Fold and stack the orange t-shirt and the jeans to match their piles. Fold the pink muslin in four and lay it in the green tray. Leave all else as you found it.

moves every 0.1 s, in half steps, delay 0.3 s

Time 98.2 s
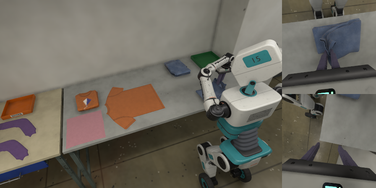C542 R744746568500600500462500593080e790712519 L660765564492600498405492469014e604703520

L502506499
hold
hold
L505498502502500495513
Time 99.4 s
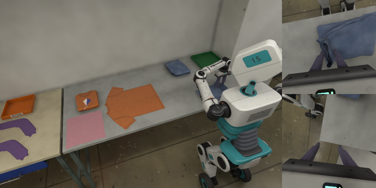C542 R744746568500600500462500593080e790712519 L664769566508600503405508469054e598707521

L500500500
hold
hold
hold
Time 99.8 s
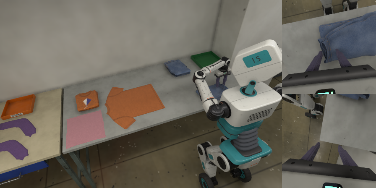C542 R744746568500600500462500593080e790712519 L665769566510599504406510469081e597707521

hold
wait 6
R500500500500508500500 L497486499499500503500
R498500501500514500500 L494472496498500505500
R496500501500522500500 L491458492498500505500
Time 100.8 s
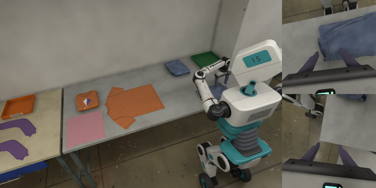C542 R744746568500600500462500593080e790712519 L665769566510599504406510469090e597707521

R494500502499528498500 L486450490498500507500e508464493
R492500501499528498500 L481452488497500510500
R490502501500528500500 L478458484497500510500
R485502501501530502500 L473468484498500507500
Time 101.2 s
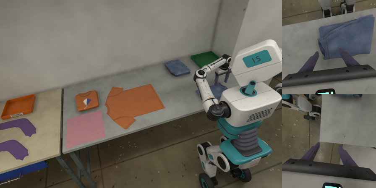C542 R743746568500600499477501597080e789711520 L663760565505600502405506468090e599702520

R484502501501530502500 L468474481
R482502502499528503500 L461478478499500503500
R477502501497528503500 L455480473
R473502501497528503500 L445480470
